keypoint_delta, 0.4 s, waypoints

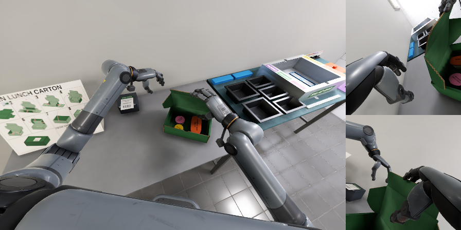R 108 408 370, -51 62 59, -29 -77 57, 91, tips 17 -2 123, 29 107 121, 6 105 123, -17 95 121. L -88 419 514, 26 95 20, -74 32 -59, 54, tips 17 -12 124, 27 -82 125, 6 -82 125, -16 -82 121. Base. Head 8 52. Camera 1445, 0 79 62, 100 0 0

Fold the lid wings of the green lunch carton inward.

R497533536526506472520569466t500500500i497476504m500477501r500499500 L500502505496502496503499500t500500500i500500500m500500500r500500500 B500500501
